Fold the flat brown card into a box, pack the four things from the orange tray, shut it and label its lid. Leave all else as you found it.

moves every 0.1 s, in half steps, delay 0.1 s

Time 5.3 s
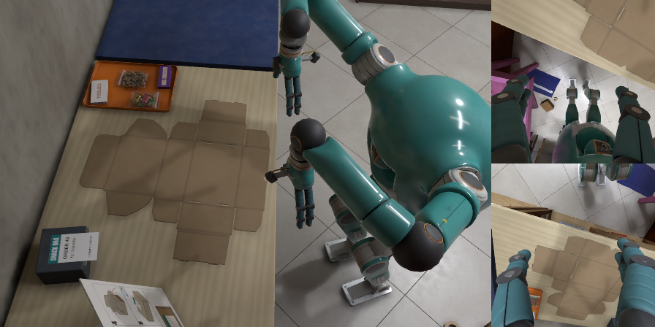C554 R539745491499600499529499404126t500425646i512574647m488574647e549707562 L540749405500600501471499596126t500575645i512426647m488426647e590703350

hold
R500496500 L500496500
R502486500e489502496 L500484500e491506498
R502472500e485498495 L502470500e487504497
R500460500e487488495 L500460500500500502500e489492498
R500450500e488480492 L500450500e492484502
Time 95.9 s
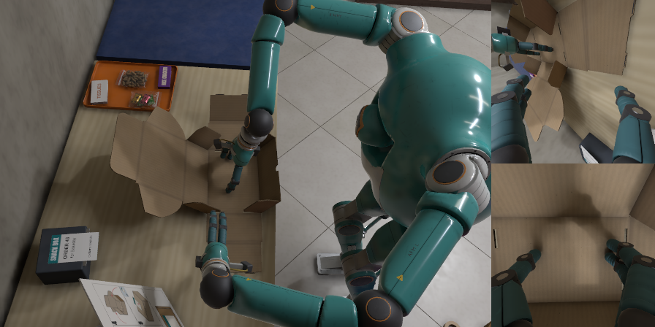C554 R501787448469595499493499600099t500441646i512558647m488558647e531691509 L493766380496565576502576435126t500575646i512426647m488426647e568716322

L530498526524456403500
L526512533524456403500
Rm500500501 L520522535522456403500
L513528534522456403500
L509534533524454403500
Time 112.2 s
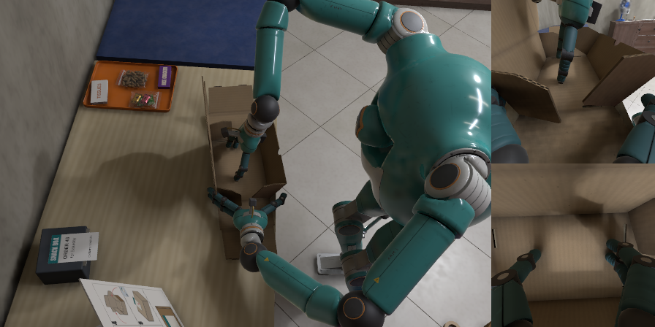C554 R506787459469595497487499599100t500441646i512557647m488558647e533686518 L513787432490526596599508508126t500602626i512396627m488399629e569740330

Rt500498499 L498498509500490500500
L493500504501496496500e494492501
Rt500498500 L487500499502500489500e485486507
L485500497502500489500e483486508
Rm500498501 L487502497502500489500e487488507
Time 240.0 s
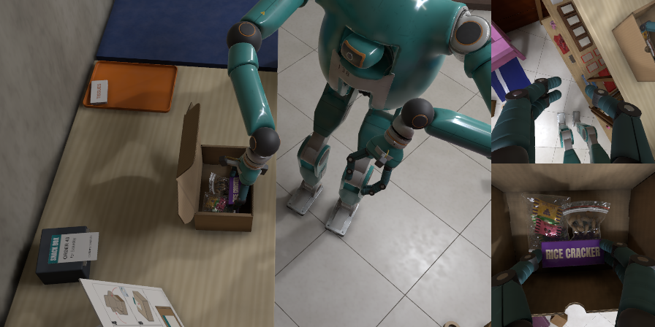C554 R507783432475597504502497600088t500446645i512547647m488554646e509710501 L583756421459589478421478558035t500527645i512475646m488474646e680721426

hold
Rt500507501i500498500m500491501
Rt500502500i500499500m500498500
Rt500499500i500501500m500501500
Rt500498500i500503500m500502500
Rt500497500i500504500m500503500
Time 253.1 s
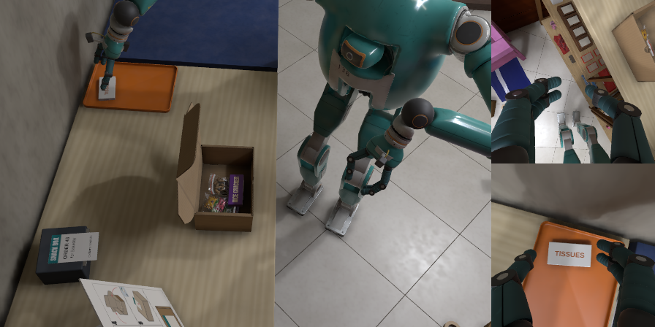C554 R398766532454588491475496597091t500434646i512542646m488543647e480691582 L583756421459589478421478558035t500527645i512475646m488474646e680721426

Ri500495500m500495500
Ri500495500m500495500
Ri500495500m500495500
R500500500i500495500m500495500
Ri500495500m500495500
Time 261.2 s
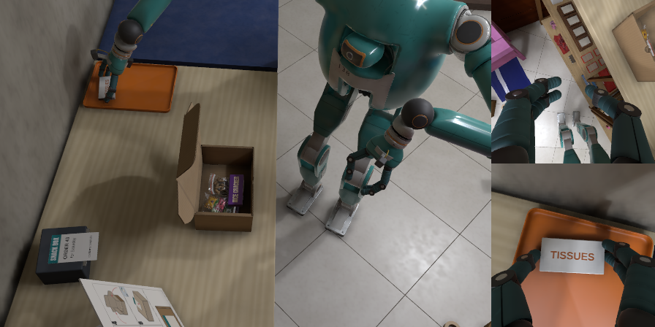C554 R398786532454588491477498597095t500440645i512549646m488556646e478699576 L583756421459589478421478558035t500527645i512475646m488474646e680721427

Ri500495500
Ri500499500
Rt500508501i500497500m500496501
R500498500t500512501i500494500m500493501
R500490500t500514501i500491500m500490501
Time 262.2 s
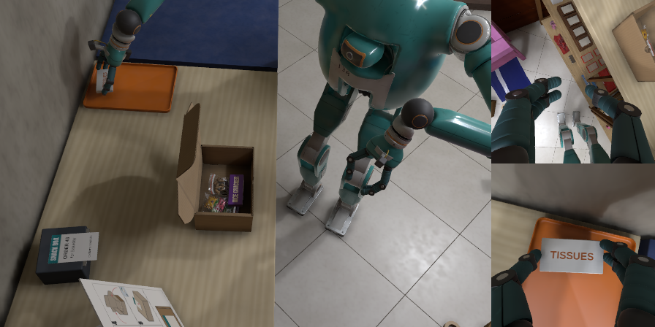C554 R398772531454588491477498597091t500443645i512548647m488553647e479693580 L583756421459589478421478558035t500527645i512475646m488474646e680721427

R500440500
hold
hold
hold
R550494477500504502500
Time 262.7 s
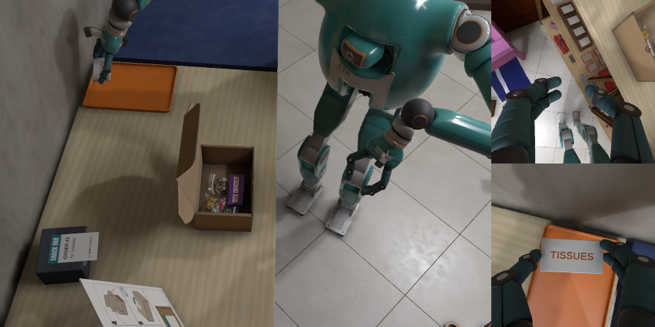C554 R398765532454589491477498597091t500443645i512548647m488553647e480690582 L583756421459589478421478558035t500527645i512475646m488474646e680721427

R603488455500510502500
R626484448500510502500
R626486448502510502500
R624488449502510502500
R624488447500512500500e498490482
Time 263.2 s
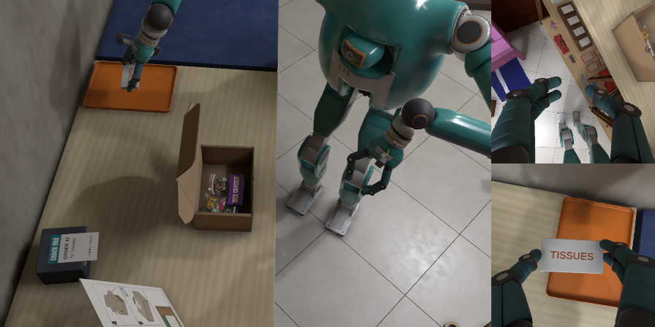C554 R429761519452588496485496599091t500443645i512548647m488553647e482685586 L583756421459589478421478558035t500527645i512475646m488474646e680721427

R624488447500512500500e495492468
R624486447502510502500e493496457
R624490449504510499500
R622482447500510500500
R624484447500510502500
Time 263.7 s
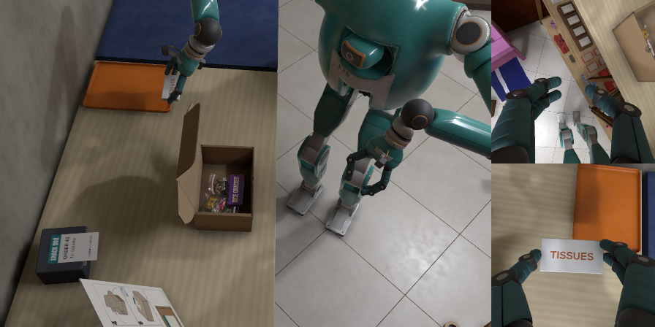C554 R463758505451587501495496600091t500443645i512548647m488553647e479685574 L583756421459589478421478558035t500527645i512475646m488474646e680721426

R624488447502510502500
R624488447502510500500e505500389
R624486447500512500500e515498380
R624486447500512502500e524500374
R619490444502510502500e536502372
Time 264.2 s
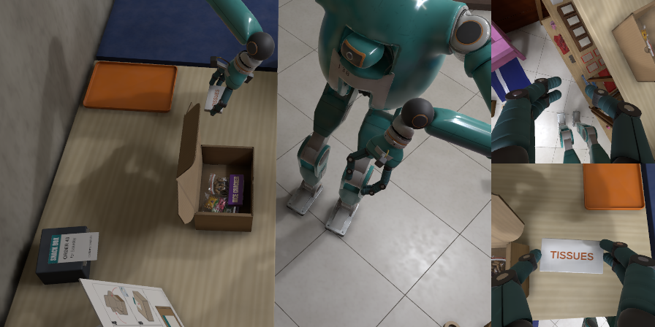C554 R497754491451587507505494600091t500443645i512548647m488553647e482686543 L583756421459589478421478558035t500527645i512475646m488474646e680721426

R591492421502508502500e551486376
R559494395e560488387
R527502378500502500500e559504403
R506506368
R497504364
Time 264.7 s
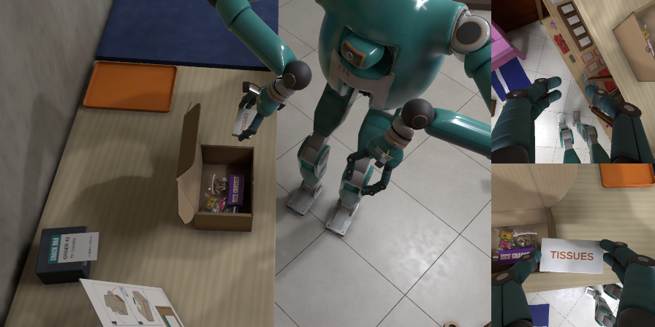C554 R511753463451586511509492599091t500443645i512548647m488553647e497686514 L583756421459589478421478558035t500527645i512475646m488474646e680721426

R492510367
R470512378
R445522395
R419544427
R409570458
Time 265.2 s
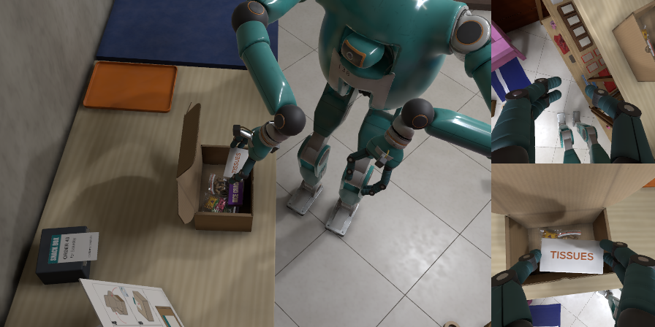C554 R502760433452587512509492599091t500443645i512548647m488553647e513695498 L583756421459589478421478558035t500527645i512475646m488474646e680721426

R435600483498498498500
R472616496497498497500
R492588502497498497500
R498546500
R498516500
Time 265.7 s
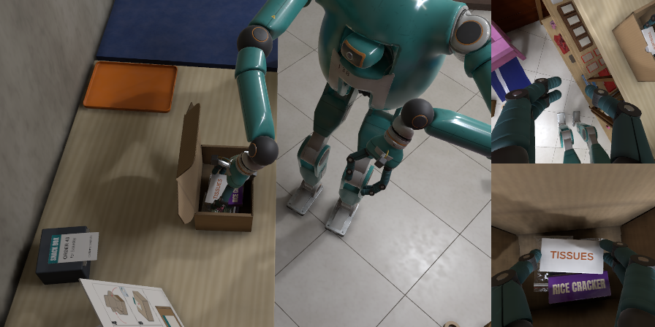C554 R493782431454588510509493599088t500444646i512543647m488555647e516709496 L583756421459589478421478558035t500527645i512475646m488474646e680721426

Rt500513500i500494500m500487500
hold
hold
hold
Rt500510501i500499500m500484501
hold
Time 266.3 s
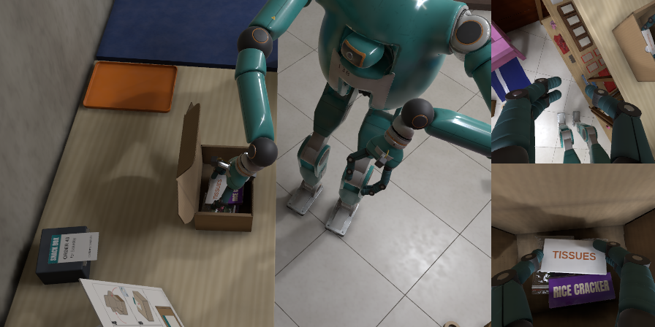C554 R493783431454588510509493599083t500446645i512537647m488556646e516710496 L583756421459589478421478558035t500527645i512475646m488474646e680721426

Rt500509501m500486501
Rt500504500m500495500
Rt500500499i500501500m500501500
Rt500499500i500503500m500502500
Rt500498500i500504500m500503500
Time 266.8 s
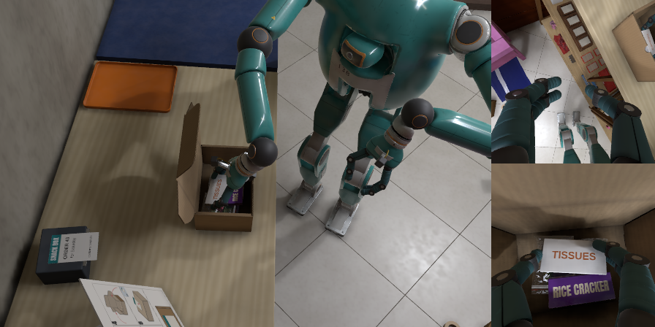C554 R493783431454588510509493599087t500444645i512538647m488558646e516710496 L583756421459589478421478558035t500527645i512475646m488474646e680721426

Rt500497500i500505500m500504500
Rt500493500i500515500m500507500
Rt500496500i500518500m500504500
Rt500500501m500499500
Rt500502500m500496500
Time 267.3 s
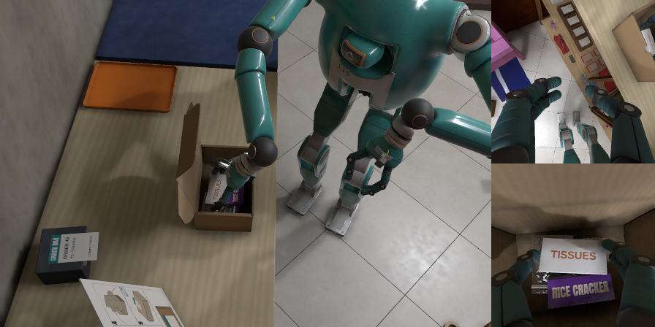C554 R493783431454588510509493599103t500439645i512556647m488563646e516710496 L583756421459589478421478558035t500527645i512475646m488474646e680721426

R500496500t500502500m500495501
R506462499500500502500
R512418499501500504500
R522392499501500504500
R529394500501500504500m500499500
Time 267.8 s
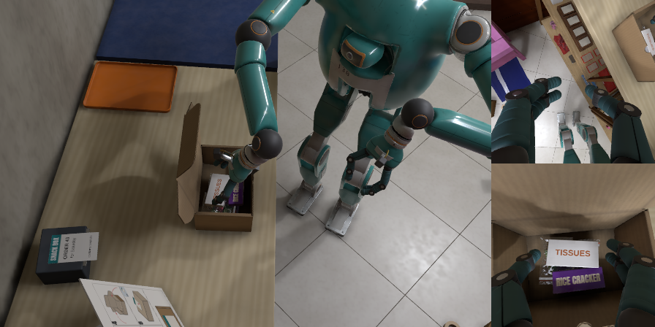C554 R496768431452587510508493599100t500441645i512558647m488558647e514701497 L583756421459589478421478558035t500527645i512475646m488474646e680721426

R520430500
R508472500
hold
R500500500
R502500502t500502500i500498500m500498500 L500498500502498500500
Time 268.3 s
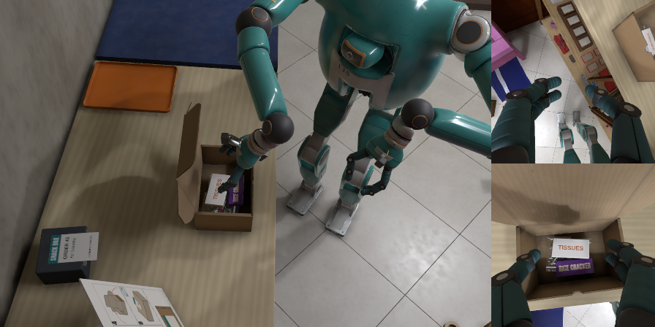C554 R499759431451587510508493599100t500441645i512558647m488558647e514695497 L583756421459589478421478558035t500527645i512475646m488474646e680721426

R532494518500494500500t500511500i500489500m500490500 L501492487518482500500
R568484541500488500500t500512500i500488500m500489500 L504486471541464501500
R566482570500488500500i500488500m500489500 L506480462553452501500
R541490595t500505500i500488500m500489500 L506480462555450500500
R517494609502498500500t500504500i500488500m500489500 L504480462555450500500
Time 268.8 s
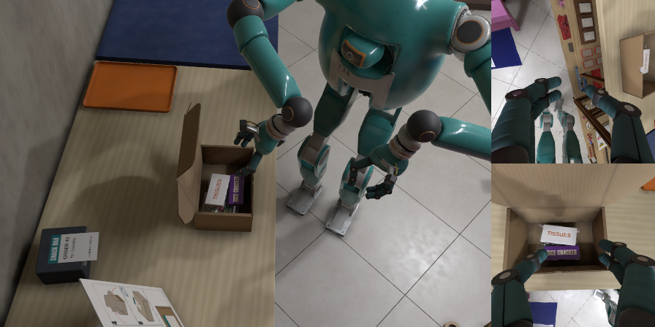C554 R511755445450586506501494600073t500453646i512543647m488544647e505689505 L585753414463593499409463519035t500527645i512475646m488474646e678720426

R506496613t500505500i500488500m500488500 L506482462557450500500
R500496615502500498500t500507500i500488500m500488500e447476567 L506482462555448500500
R500496615t500509500i500495500m500489500 L506482462555450500500
R501496616t500512500i500495500m500494500 L508482461555450500500
R502494612502504498500t500512500i500496500m500496500 L508482461555450500500
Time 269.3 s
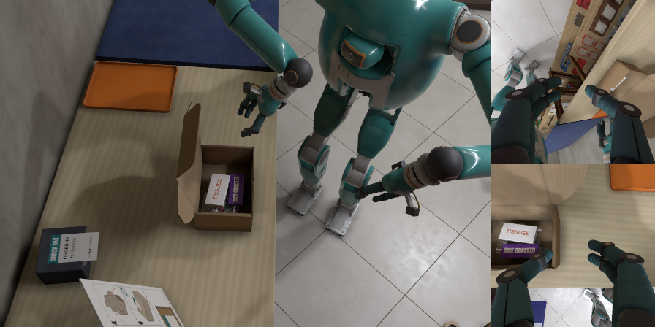C554 R512754476450586505500494600048t500464646i512530647m488528647e491684523 L586747404456585528415470456035t500527645i512475646m488474646e674720425

R503484571495516477500t500502499m500497499 L508484463555450500500
R506472519487532450500t500502500m500498500 L507484464555450500500
R508464490482542434500t500502500m500498500 L508484461555450500500
R507464484479544431500t500507499i500496499m500496499 L508484463555450500500
R507462484479544431500t500503500i500499500m500501500e479502584 L509480457551452499500
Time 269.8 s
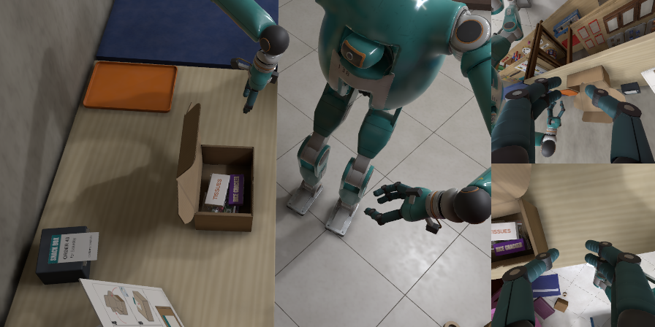C554 R515746483492600501526501596036t500472645i512526647m488525647e482683545 L588742394438565543447506415035t500527645i512475646m488474646e672721425

R507464484479544433500i500501500m500501500 L509474449545458501500
R506466480477542433500 L506480462529474500500
R502470479477542433500i500501500m500501500 L503494485512490499500
R495476477477542433500
R488484472479542433500
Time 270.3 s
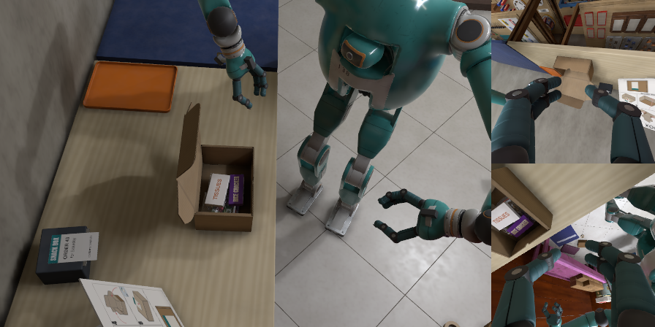C554 R516737477547584473560491579036t500473645i512526646m488526646e479687565 L589738387429555543466526410035t500527645i512475646m488474646e670720424

R477494462480540437500
R468500456482534447500
R475504469489522466500
R489502488
hold
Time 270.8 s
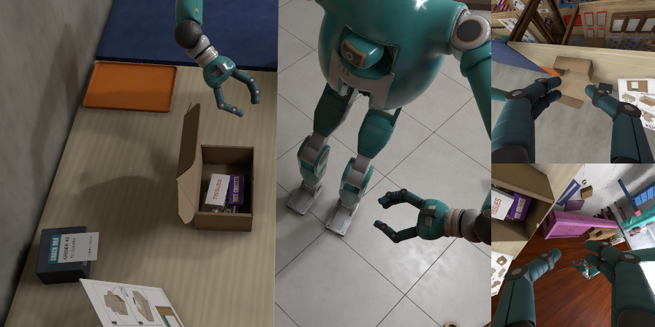C554 R511735468566556450571474565036t500473645i512526646m488526647e478694570 L589739387429556543465526410035t500527645i512475646m488474646e670720424

R502500502500500500500
hold
B500501498
B502504495
B503507490
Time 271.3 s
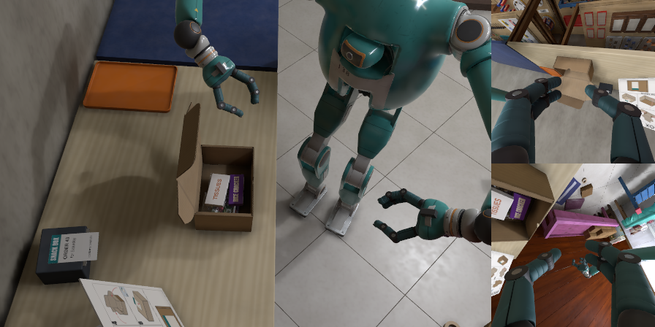C554 R511735469566556450572474564036t500473645i512526646m488526647e478694571 L588738387429556544465526410035t500527645i512475646m488474646e670720423

B504510486
R502500498 B505513482
B507517478
B508520473
B509522469
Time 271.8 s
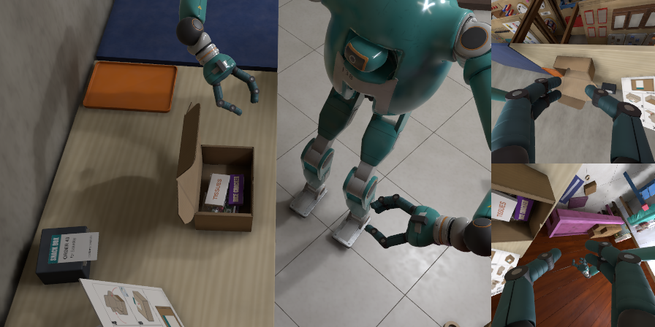C554 R510735469562556445576474559036t500473645i512526646m488526647e485694574 L582738382433556549458526413035t500527645i512475646m488474646e665720413

B510524466
B512527463
B513529459
B514531456
B514533454
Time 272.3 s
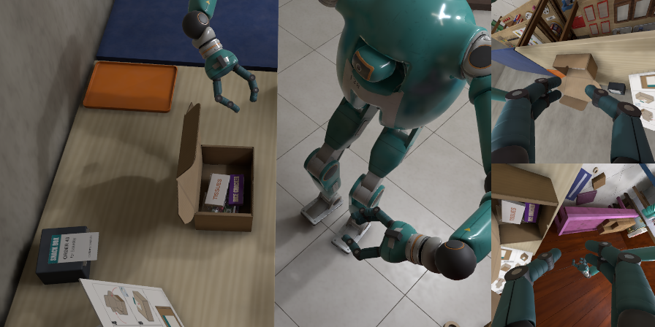C554 R509735472553556437584474547036t500473645i512526646m488526647e499694579 L567739375441556558446526420035t500527645i512475646m488474646e654720393

B515534452
B516535450
B516537448
B517538447
B517538446
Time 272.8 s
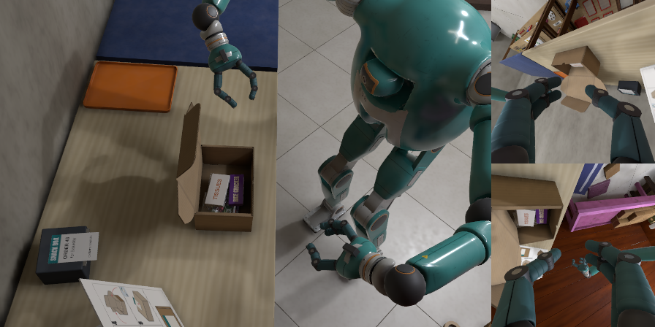C554 R508735475540556428592474530036t500473645i512526646m488526647e519694582 L547739369453556568432526432035t500527645i512475646m488474646e636720370

B517538446
B517539445
B517539446
B517538446
B517537447
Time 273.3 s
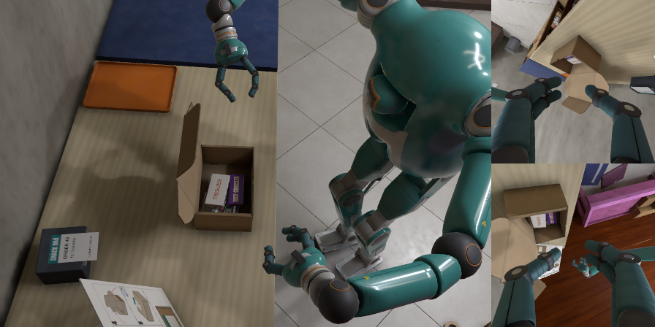C554 R508735479524556421596474511036t500473645i512526646m488526647e541694582 L524739367468556577419526447035t500527645i512475646m488474646e611720350

B517536448
B516535450
B515534453
B514533455
B513531457
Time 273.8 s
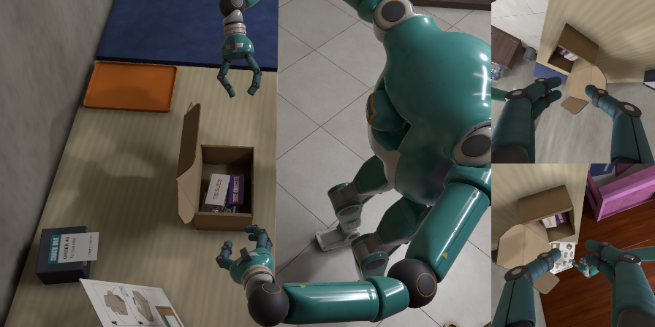C554 R508735482509556418596474493036t500473645i512526646m488526647e559694577 L503739370482556581411526463035t500527645i512475646m488474646e586720337

B512528460
B511526463
B510524467
B509521470
B508518474
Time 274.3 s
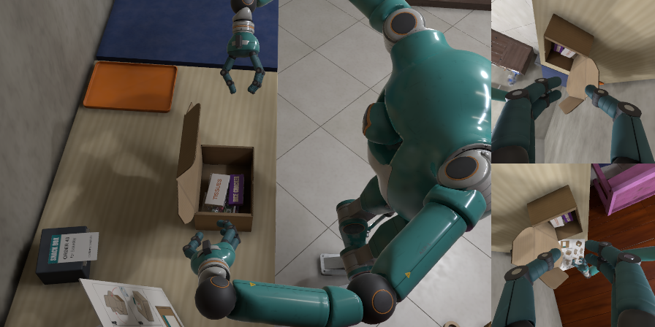C554 R509735485498556417594474480036t500473645i512526646m488526647e572694572 L489739374494556583407526475035t500527645i512475646m488474646e566720330

B507516478
B505513483
B503510487
B502506491
B501503495
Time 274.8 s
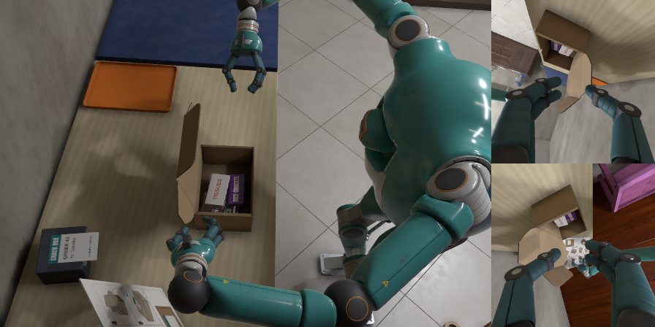C554 R509735486493557418593474474036t500473645i512526646m488526647e578694569 L482739376499556583405526481035t500527645i512475646m488474646e557720328

hold
hold
hold
R452502504 L465522520500498502500
R402506511500498502500 L437540538500496502500
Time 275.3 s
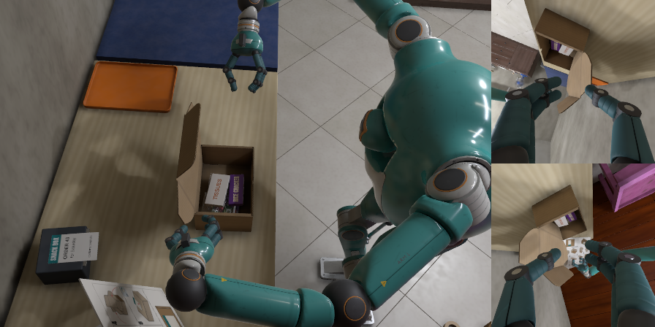C554 R506735486493556418593474474036t500473645i512526646m488526647e575695567 L480740378498555583405525481035t500527645i512475646m488474646e555720330

R380510514500496502500 L448534534
R386508510
R402512492500498502500 L500498498498500502500
R420520478
R451518482500500502500
